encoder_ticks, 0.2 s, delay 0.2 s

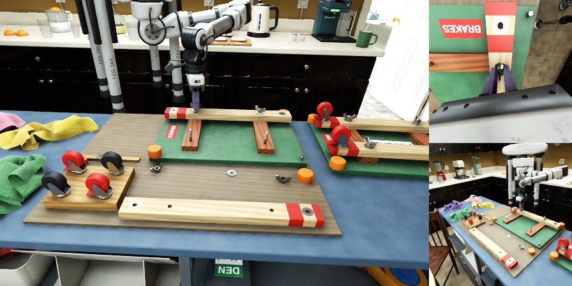R joints -72 100 91 139 85 82 45, 556 14 888, 0 0 -100, -93 38 0, 15. Torso joints 618. Base. Camera 1288 -400 1263, -70 47 -54, 55 83 2
1225,3183,3084,3634,3011,2982,2565,15,618,0,0,2048

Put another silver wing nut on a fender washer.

1227,3178,3082,3632,3013,2987,2616,40,618,0,0,2048
